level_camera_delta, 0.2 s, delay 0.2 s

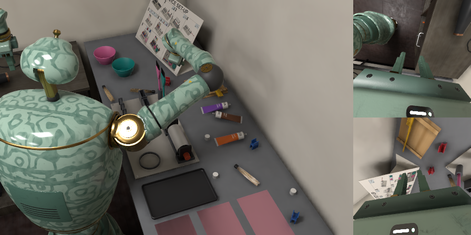R 34 970 1342, 20 82 54, -40 57 -72, 27. L -647 897 1205, 0 100 0, -31 0 95, 36. Base. Camera 1160, 0 70 71, 100 0 0

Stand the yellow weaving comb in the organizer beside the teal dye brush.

R564567527517524549500 L500500500500500500500 B500500500
